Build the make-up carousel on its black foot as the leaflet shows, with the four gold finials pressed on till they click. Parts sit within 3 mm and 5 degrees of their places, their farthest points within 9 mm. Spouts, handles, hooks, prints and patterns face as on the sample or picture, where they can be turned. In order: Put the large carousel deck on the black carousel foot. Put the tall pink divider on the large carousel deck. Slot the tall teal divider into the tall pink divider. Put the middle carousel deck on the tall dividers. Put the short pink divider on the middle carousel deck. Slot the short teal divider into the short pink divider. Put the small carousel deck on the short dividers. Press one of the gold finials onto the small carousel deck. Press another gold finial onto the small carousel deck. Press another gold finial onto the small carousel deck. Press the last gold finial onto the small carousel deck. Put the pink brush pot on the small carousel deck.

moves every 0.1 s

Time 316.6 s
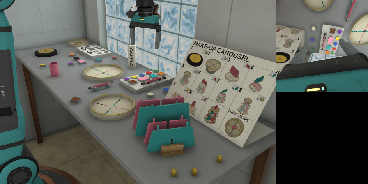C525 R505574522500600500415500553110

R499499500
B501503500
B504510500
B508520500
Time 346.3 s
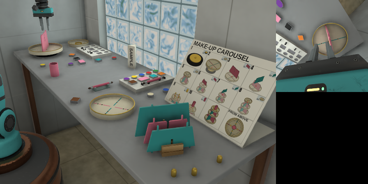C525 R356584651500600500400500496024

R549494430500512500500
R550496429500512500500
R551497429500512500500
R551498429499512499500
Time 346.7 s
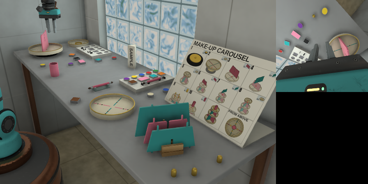C525 R373583628499600500400499510024

R551499429499512499500
R551499429499512499500
R552499430499512499500
R552500430499512499500
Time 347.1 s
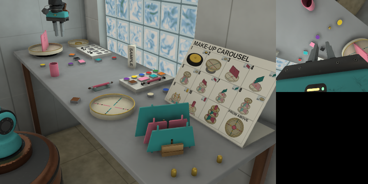C525 R391583605499600500403499524024

R552501430499512499500
R552501430500512499500
R552501430500512499500
R552500430499512499500
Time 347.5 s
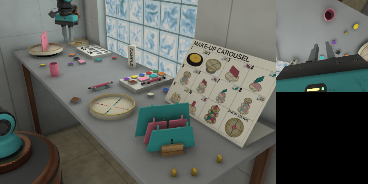C525 R406583584499600500407499536024

R552501430499512499500
R552501431499512499500
R552502431499512499500
R553502430499512499500
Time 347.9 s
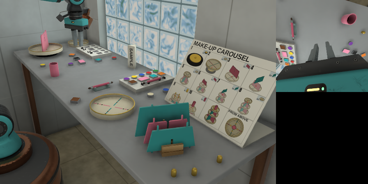C525 R426584559499600501413499550024

R553502430499513500500
R553502430499513500500
R552502430499513499500
R552502430499512499500
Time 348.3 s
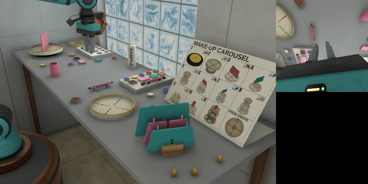C525 R444585536499600501422499562024

R553502430499512499500
R553502430499512500500
R553502430499512499500
R552502430499512499500
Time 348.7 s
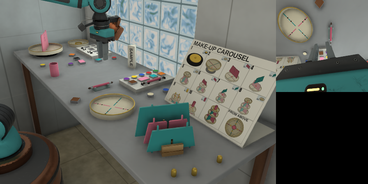C525 R462586513499600501431499573024

R552501430499513499500
R553501430498513500500
R553501430498513500500
R552501430499513500500
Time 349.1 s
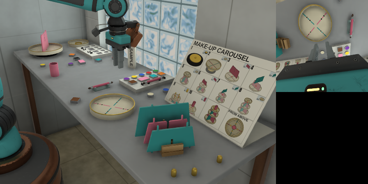C525 R480586490499600501443499582024

R552501430499513499500
R552501430499513499500
R552501430499513499500
R552500430499513500500
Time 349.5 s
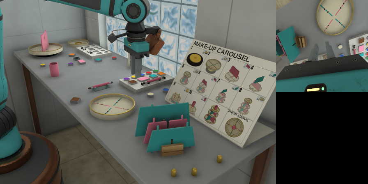C525 R498587467499600501457499590024

R551500430499513500500
R551500430499513500500
R549500432499513499500
R545501436500513499500
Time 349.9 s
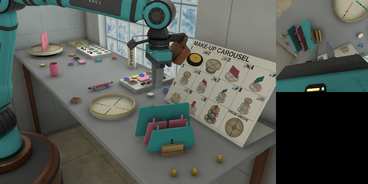C525 R515587445499600501471499596024

R535506450500510499500
R524511466500507500500
R512509482499504500500
hold
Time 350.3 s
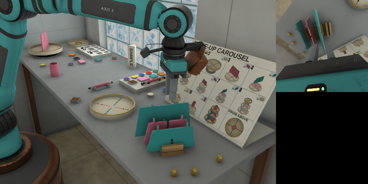C525 R524590433499600501479499598024

hold
R499499500
hold
hold
hold
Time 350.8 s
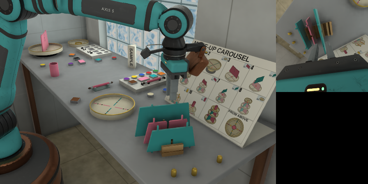C525 R524590433499600500479500598024

R498498500
R498498501
hold
hold
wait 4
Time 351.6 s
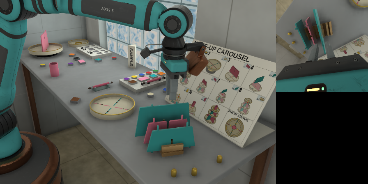C525 R524590433499600500479500598024

R498507500
R498516500500500499500
R498525500
R498527499
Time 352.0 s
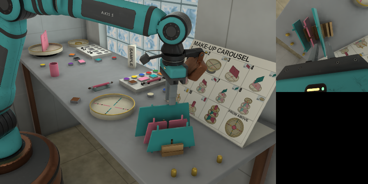C525 R524596434500600500479500598024

R498526499
R498522500
R499514500
hold
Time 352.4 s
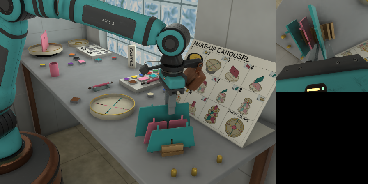C525 R523603433500600500479500598024

hold
hold
R499498500500500500475
hold
hold
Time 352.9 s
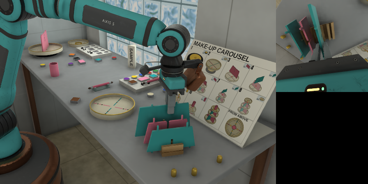C525 R523604433500600500479500598012

hold
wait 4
R499488500
R498477501
R493467506
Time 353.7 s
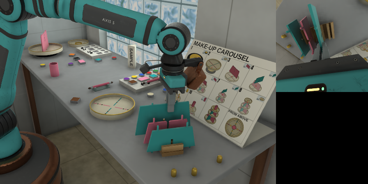C525 R524601434500600500479500598005

R486465514
R474470530
R463476546
R453482558
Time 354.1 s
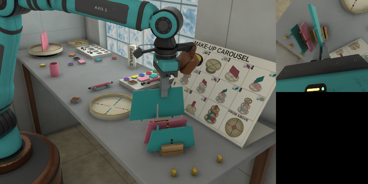C525 R519592440500600500479500598005

R449485564
R447488566500501500500
R447489567
R447489567
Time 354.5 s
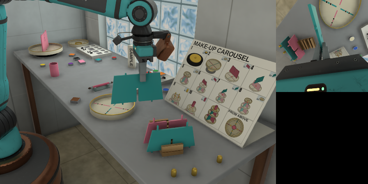C525 R499587464500600499480501598005

R448488567
R448488567
R448489568501501500500
R448489568
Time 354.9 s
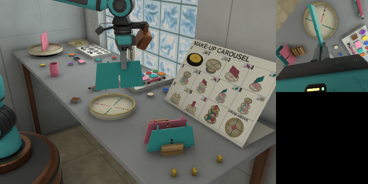C525 R482584486501600499480501598005

R449489568
R449489568
R449489568501501501500
R449489568
